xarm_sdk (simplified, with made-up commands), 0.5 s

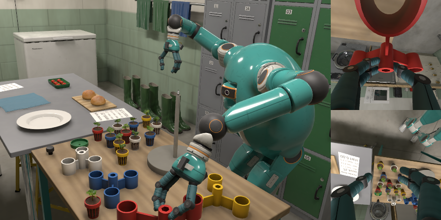R 383 -263 304, 13 11 -98, -63 77 0, 61, tips 0 -40 145, 12 38 146, -12 38 146. L 541 681 177, 54 35 -77, -54 84 1, 24, tips 0 22 145, 12 -20 147, -12 -20 146. Base. Camera 663 1308 675, -16 -92 -35, -99 16 3
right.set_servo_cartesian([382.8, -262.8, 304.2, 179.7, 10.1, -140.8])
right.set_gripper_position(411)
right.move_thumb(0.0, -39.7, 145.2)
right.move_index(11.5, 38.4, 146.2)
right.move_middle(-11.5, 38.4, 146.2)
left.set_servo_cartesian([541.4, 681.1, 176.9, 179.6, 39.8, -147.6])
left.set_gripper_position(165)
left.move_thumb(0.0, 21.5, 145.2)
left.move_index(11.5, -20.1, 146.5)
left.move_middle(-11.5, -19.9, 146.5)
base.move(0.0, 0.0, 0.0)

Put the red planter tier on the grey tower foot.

right.set_servo_cartesian([382.9, -262.8, 304.0, 179.7, 10.1, -140.8])
right.set_gripper_position(413)
right.move_thumb(0.0, -40.0, 145.2)
right.move_index(11.5, 38.8, 146.2)
right.move_middle(-11.5, 38.8, 146.2)
left.set_servo_cartesian([541.3, 680.8, 177.5, 179.5, 39.9, -147.6])
left.set_gripper_position(66)
left.move_thumb(0.0, 3.8, 138.4)
left.move_index(11.5, -7.1, 142.2)
left.move_middle(-11.5, -6.0, 141.6)
base.move(0.4, 80.1, -1.1)
